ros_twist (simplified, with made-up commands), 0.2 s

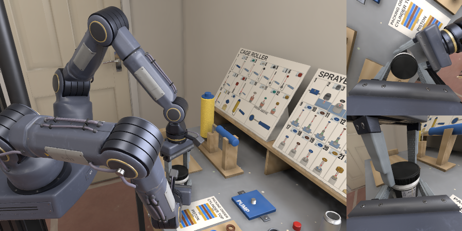R 448 -13 836, 16 95 -25, 99 -17 0, 69. L 448 -15 884, 0 0 -100, -73 -68 0, 71. Base. Camera 441 -776 1424, 0 92 -40, 100 -1 -3

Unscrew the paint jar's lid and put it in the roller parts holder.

right_twist: {linear: {x: 0.000, y: 0.000, z: 0.000}, angular: {x: 0.00, y: 0.00, z: 0.00}}
right_gripper: {position: 0.055}
left_twist: {linear: {x: -0.003, y: 0.001, z: 0.004}, angular: {x: -0.02, y: -0.01, z: 1.53}}
left_gripper: {position: 0.060}
cmd_vel: {linear: {x: 0.000, y: 0.000}, angular: {z: 0.00}}
